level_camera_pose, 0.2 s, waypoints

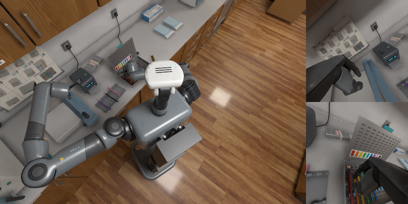R -174 1035 743, -8 99 -13, -32 10 94, 3, tips 16 33 123, 25 61 125, 6 43 75, -13 40 66. L -472 808 424, 0 100 0, 84 0 -55, 5, tips 16 -31 123, 25 -61 125, 6 -44 75, -13 -40 67. Base. Camera 1121, 4 90 44, 100 -4 0
R457759436492599487468510594003t500500500i500500500m500500500r500500500 L382702356500600500584500445005t500500500i500500500m500500500r500500500 B500500500

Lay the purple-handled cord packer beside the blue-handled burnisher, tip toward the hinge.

R453758429496599489447507584003
